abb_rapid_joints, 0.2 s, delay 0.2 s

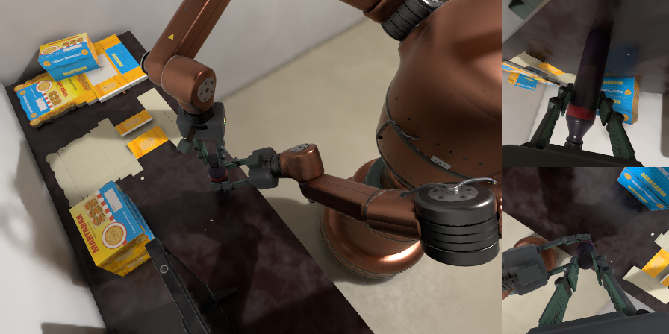R joints 119 65 -124 79 -55 71 -30, 630 -295 243, 0 1 -100, 78 -63 0, 28. L joints 106 12 -118 90 6 -39 127, 629 -293 133, 63 -59 -50, 69 73 0, 49. Torso joints 351. Camera 766 122 936, -25 -42 -87, -81 58 -5
T_ROB_R: MoveAbsJ [119.2,65.3,-124.0,78.9,-54.5,71.5,-29.8], vmax, fine, tool0;
T_ROB_R: g_MoveTo 28.0;
T_ROB_L: MoveAbsJ [106.1,12.3,-118.3,90.0,6.1,-39.4,126.8], vmax, fine, tool0;
T_ROB_L: g_MoveTo 48.9;
Set_torso [351.4];

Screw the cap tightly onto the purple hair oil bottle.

T_ROB_R: MoveAbsJ [119.6,65.1,-125.0,78.9,-54.0,71.0,24.0], vmax, fine, tool0;
T_ROB_R: g_MoveTo 0.0;
T_ROB_L: MoveAbsJ [106.3,12.5,-118.3,90.2,6.2,-39.6,126.8], vmax, fine, tool0;
T_ROB_L: g_MoveTo 39.5;
Set_torso [350.5];
